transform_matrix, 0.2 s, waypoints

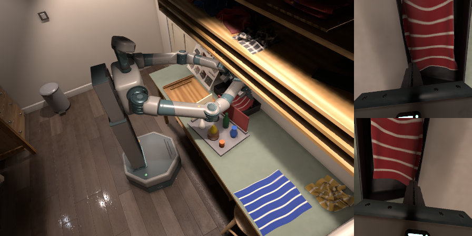R 882 -221 106, 50 7 -86, 86 12 50, 2. L 855 -19 106, 50 7 -86, -86 -12 -50, 2. Base. Camera 93 -1236 1318, 13 65 -75, 94 -31 -11
right matrix: -0.137 0.856 0.499 0.882 0.991 0.118 0.071 -0.221 0.002 0.504 -0.864 0.106; gripper: 0.002
left matrix: 0.141 -0.857 0.497 0.855 -0.990 -0.119 0.074 -0.019 -0.004 -0.502 -0.865 0.106; gripper: 0.002
base: 0.000 0.000 0.000

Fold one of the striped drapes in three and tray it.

right matrix: -0.137 0.856 0.498 0.887 0.991 0.118 0.070 -0.223 0.002 0.503 -0.864 0.126; gripper: 0.000
left matrix: 0.140 -0.849 0.509 0.859 -0.990 -0.118 0.075 -0.020 -0.004 -0.515 -0.857 0.126; gripper: 0.000
base: 0.000 0.001 0.000
